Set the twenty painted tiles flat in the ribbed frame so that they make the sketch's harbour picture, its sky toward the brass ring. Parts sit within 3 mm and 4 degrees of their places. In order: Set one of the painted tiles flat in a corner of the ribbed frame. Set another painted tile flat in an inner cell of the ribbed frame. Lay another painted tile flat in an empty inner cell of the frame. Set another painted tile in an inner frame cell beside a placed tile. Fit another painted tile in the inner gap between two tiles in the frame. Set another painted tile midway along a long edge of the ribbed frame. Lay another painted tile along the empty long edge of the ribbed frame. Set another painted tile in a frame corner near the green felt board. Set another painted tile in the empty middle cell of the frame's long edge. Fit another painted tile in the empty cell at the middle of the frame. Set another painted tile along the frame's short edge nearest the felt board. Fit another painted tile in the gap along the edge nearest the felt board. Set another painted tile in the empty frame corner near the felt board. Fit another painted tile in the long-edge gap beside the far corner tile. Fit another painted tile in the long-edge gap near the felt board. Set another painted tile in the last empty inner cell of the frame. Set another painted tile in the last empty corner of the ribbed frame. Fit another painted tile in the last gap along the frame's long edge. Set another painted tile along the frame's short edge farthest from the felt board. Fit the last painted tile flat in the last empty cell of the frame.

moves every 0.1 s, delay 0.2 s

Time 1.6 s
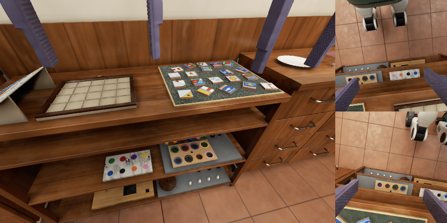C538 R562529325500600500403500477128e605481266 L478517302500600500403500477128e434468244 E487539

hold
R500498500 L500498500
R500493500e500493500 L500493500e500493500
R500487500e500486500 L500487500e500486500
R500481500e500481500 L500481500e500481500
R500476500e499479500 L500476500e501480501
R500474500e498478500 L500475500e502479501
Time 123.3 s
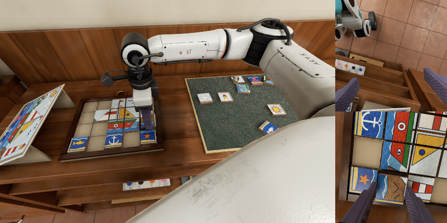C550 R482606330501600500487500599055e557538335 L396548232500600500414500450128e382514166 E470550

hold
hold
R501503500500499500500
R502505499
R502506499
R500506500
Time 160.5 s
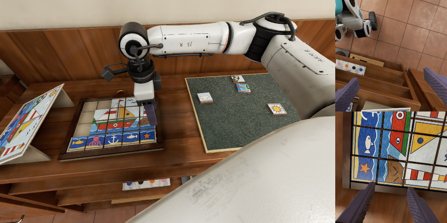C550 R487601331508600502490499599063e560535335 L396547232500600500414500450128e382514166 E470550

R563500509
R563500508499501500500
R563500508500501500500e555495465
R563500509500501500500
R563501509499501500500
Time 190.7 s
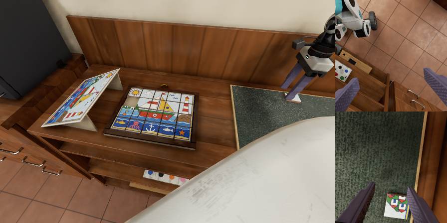C550 R629604365500600499526501597063e625533291 L396547232500600500414500450128e382514166 E470550

R513503503
R504501502
hold
hold
R501505501501500500500
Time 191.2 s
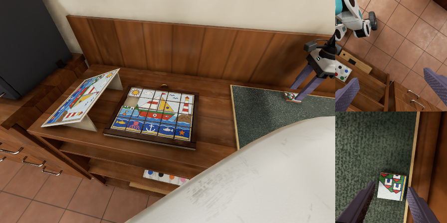C550 R639606367500600499526501597063e623534294 L396547232500600500414500450128e382514166 E470550

R502509501
R501510501
R500509501
R500506501
R499503500500500500460
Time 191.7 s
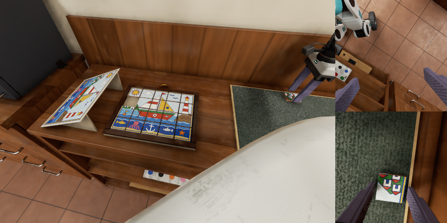C550 R640609367500600500526500597063e623534294 L396547232500600500414500450128e382514166 E470550

R500501500500500500460
R500500500500500500460
hold
hold
R500500500500500500490
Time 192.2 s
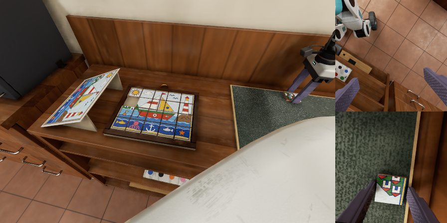C550 R639611368500600500526500597060e623534295 L396547232500600500414500450128e382514166 E470550

R500499500500500500490
R500497500500500500490
R500493500
R497488499
R491484499500498500500
R477485499500494500500
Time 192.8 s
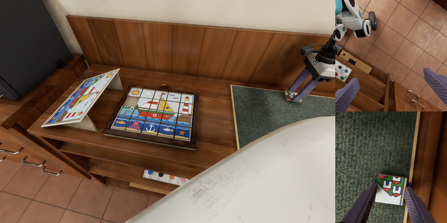C550 R640610368500600500526500597055e623534295 L396547232500600500414500450128e382514166 E470550

R463488499500490501500
R449493498500487500500
R439498497500484500500
R435499496499483501500
R435500496499483501500
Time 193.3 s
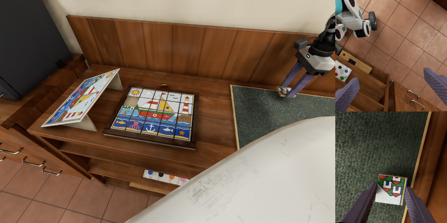C550 R627603367500600501515499599055e625533291 L396547232500600500414500450128e382514166 E470550

R434500497500482501500
R434500497500482501500
R434500497499483501500
R434500497499483501500
R435500497500483501500e480502529
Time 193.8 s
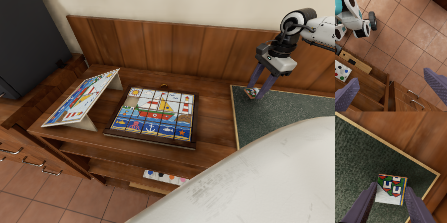C550 R592603365501600501482499598055e622533297 L396547232500600500414500450128e382514166 E470550

R435500497500483500500e475499530 Le500500499
R435500497500483500500
R434499497500483501500
R435500497500482501500
R435500497500482501500
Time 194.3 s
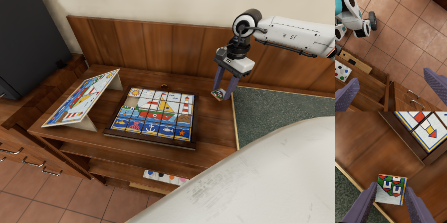C550 R552603363501600500449500586055e609535313 L396548232500600500414500450128e382514166 E470550

R435500497500483501500
R435500497500483500500e451498525
R435500497500483500500
R434499497501483501500
R434500496501483501500
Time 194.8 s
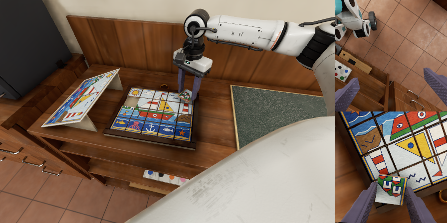C550 R520603361500600500425500567055e584536329 L396547232500600500414500450128e382514166 E470550

R435501497501483501500
R435503497500483501500
R437505497500483501500
R445506498501485501500
R456505499501488501500
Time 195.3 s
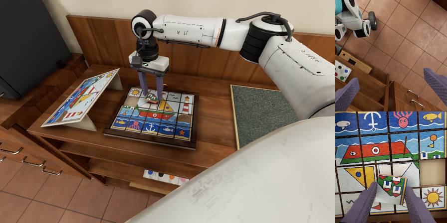C550 R481604359500600499407500536055e552536335 L396547232500600500414500450128e382513166 E470550

R473504499501493501500
R487502500501497500500
R496501501500499500500
hold
hold
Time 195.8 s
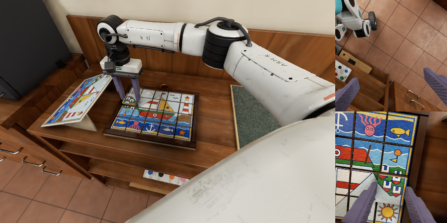C550 R461606358500600500402500518055e531537331 L396547232500600500414500450128e382513166 E470550

R500499500
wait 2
R500503500
R500505501
R500507501
R500506500
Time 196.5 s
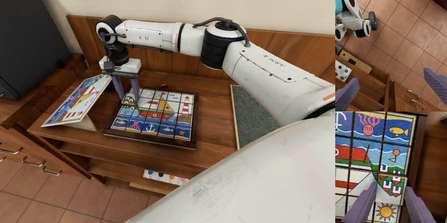C550 R460606358500600500402500518055e530537331 L396547232500600500414500450128e382513166 E470550

R500504500
R500502500500500500510
R500501500500500500508
hold
hold
